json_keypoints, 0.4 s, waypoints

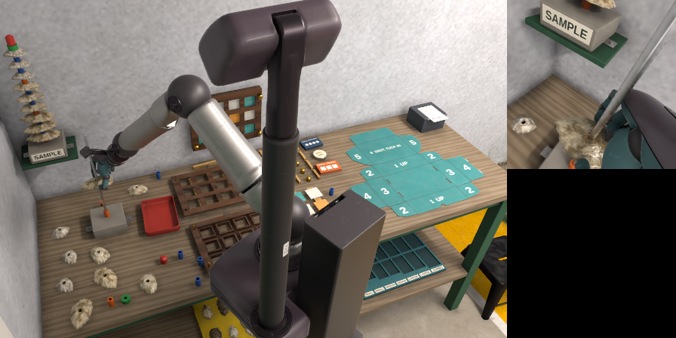R 708 179 189, 5 34 -94, 99 -15 0, 34, tips 17 14 111, 16 79 112, 7 45 63, -11 43 56, -22 42 51. Base. Camera -425 540 1152, 57 -52 -64, -67 -74 1
{"arm": {"points": [702.2, 138.9, 301.6, 681.5, 183.4, 188.8, 734.6, 175.4, 188.7], "thumb": [16.9, 13.6, 111.1], "index": [15.6, 79.4, 111.6], "middle": [6.6, 45.1, 63.0], "ring": [-10.5, 42.8, 56.3], "little": [-22.0, 41.7, 51.4]}, "base": [0.0, 0.0, 0.000]}

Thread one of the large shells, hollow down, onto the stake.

{"arm": {"points": [701.9, 138.1, 190.5, 689.9, 181.7, 77.8, 727.0, 176.0, 77.9], "thumb": [17.4, 26.7, 108.1], "index": [17.3, 66.7, 107.9], "middle": [6.6, 45.1, 63.5], "ring": [-10.7, 43.0, 56.2], "little": [-21.5, 41.7, 51.2]}}
